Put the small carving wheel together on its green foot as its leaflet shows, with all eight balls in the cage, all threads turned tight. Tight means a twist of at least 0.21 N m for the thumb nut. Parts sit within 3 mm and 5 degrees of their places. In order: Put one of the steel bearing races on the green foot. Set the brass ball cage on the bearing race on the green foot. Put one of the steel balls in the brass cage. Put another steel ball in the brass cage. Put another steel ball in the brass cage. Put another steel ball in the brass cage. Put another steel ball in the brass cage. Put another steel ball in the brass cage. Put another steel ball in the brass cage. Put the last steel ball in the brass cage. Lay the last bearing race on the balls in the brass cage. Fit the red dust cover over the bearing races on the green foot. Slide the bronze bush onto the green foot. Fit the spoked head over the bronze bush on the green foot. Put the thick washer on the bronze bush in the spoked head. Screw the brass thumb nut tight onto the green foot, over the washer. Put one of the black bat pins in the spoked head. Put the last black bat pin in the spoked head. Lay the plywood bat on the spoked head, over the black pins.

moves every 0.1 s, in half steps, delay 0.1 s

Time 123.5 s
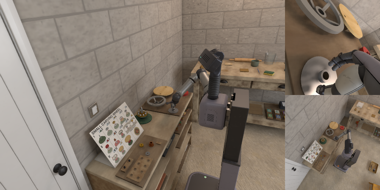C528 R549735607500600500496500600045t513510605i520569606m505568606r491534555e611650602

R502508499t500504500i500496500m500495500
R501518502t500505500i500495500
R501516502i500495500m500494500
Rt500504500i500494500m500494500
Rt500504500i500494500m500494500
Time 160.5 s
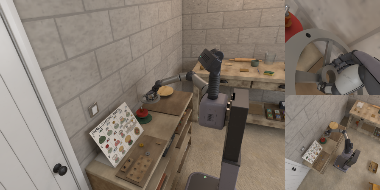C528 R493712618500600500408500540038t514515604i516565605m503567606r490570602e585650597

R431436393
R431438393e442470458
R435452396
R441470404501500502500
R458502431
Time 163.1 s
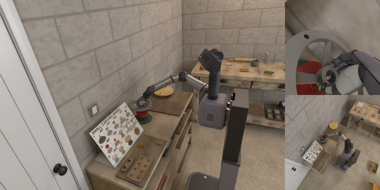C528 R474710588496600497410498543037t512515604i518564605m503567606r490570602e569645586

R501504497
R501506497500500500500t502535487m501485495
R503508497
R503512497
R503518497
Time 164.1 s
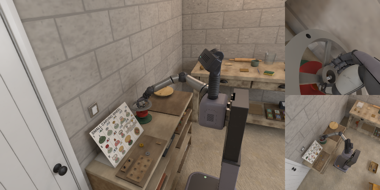C528 R473711588496600498410497543037t512516604i518564605m503567606r490570601e569647586

hold
R501496497
R501494497
R503490497t503535487i500485497m501484495r498494500
R503488497
R501488497
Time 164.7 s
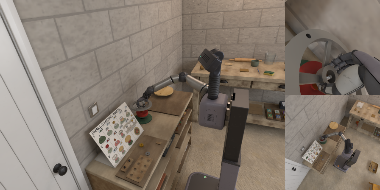C528 R474711588496600497410498544037t512516604i518564605m503567606r490570602e569647586

R501488497
hold
hold
hold
R502492495504500500500
R502492495510500502500
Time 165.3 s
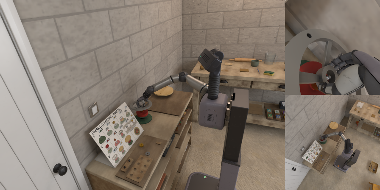C528 R474710588496600497410498543037t512516604i518564605m503567606r490570602e569646586

R504490494512500503500
R504492494511500504500
R503492497
hold
R501494497502502499500
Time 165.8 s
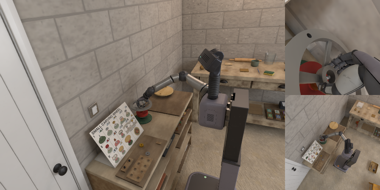C528 R474710588494600504410493543037t512516604i518564605m503567606r490570602e569644585

hold
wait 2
R503494497
hold
R503496497
R503498497
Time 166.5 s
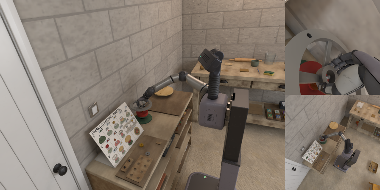C528 R474710588495600504410493544037t512516604i518564605m503567606r490570602e569644585

R503502497
R503504497
R503506497
R503506497
R503510497502498499500
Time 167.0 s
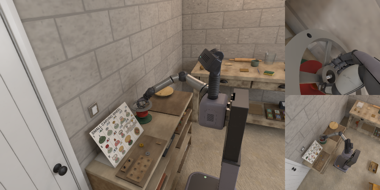C528 R474711588494600504410493544037t512516604i518564605m503567606r490570602e569645585

R501516497
R501494497500500500500
R501494497
hold
hold
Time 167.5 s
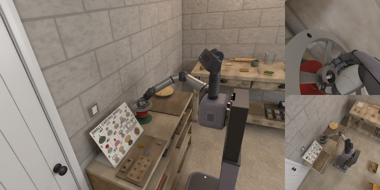C528 R474711588494600505410493544037t513516604i518564605m503567606r490570602e569644585

hold
hold
hold
R501490497
R503486497t503535487m502484494r497494500
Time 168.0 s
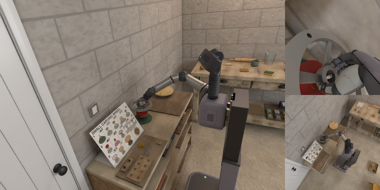C528 R474711588494600504410493544037t513516604i518564605m503567606r490570602e569644585

hold
hold
R500490496
hold
hold
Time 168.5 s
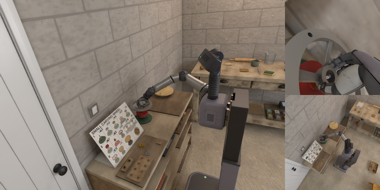C528 R474710588494600504410493544037t514515604i518564605m504567606r490569602e569644585

R503494497501498497500
R501494497501496497500
R500494500501492497500
R500494500502494499500
R502496499
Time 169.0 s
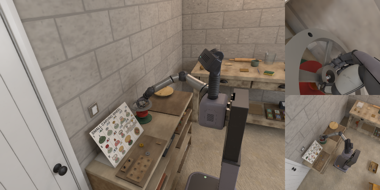C528 R474710588496600504409494541037t514515604i518564605m504567606r490569602e569644585

R501500497
R503504497
R502508495
R502508495
R501508497
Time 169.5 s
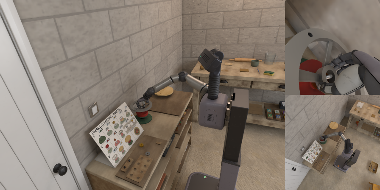C528 R474712588496600505409494540037t514515604i518564605m504567606r490569602e568645585

R501506497t500535487i499485497r498495500
R503506497
R503506497
R503508497
R501506497
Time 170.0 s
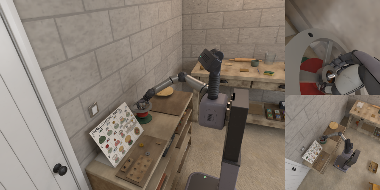C528 R474716588495600505409494540037t513515604i517564605m504567606r489569602e568646585

hold
hold
hold
R503500497t499526492i500490498m501488496r499496500
Rt500508499i500497500m500496499r500499500
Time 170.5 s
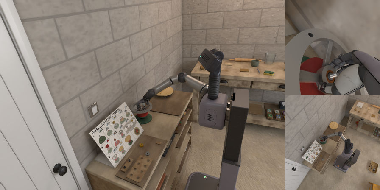C528 R474716589495600505409494540038t513515604i517564605m504567606r489569602e567647584

Rt500499500i500501500m500501500r500501500
R500494496t500498500i500502500m500502500r500503500
R501486493t500497500i500503500m500503500r500504500
R500472487t500496500i500504500m500504500r500505500
R503456479t500489500i500510500m500509500r500509500
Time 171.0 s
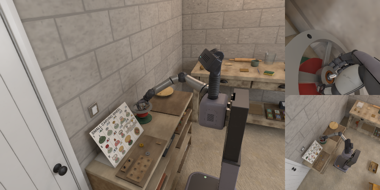C528 R474715588495600505409494540044t513512605i517567605m503571606r490572602e567646584

R503444472t499492500i500507500m500507500r500505500e510476498
R504444470m500502500r500501500
R503454472m500498500r500497500
R502470481
Rm500498499
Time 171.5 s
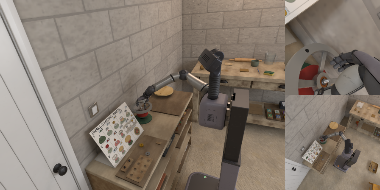C528 R474705583495600505409494540059t513503605i517575605m503576606r490576602e569641584

Rt500501500
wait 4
Rt500498500i500502500m500496499r500499500
Rt500494500i498507500m500482493r500485497
Rt500489499i496511499m501466475r501466482
Rt500488499i496511499m502469463r502462462
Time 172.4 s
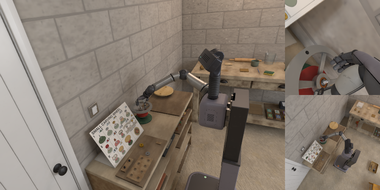C528 R474704582495600505409494540058t513502605i517578606m503567603r490571602e569640583

Rt500491499m502483467r502477460
Rr501493473
hold
Rr500500496
hold
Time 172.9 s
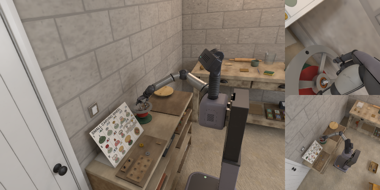C528 R474704582495600505409494540059t513490603i513587605m506537563r492534556e569640583

hold
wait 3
R503480492t500507501i499496501
R509464485499498498500t500511499i499490497
R529456463t500514493i500488491
R549464438497498497500t500512488i500490488e534466507
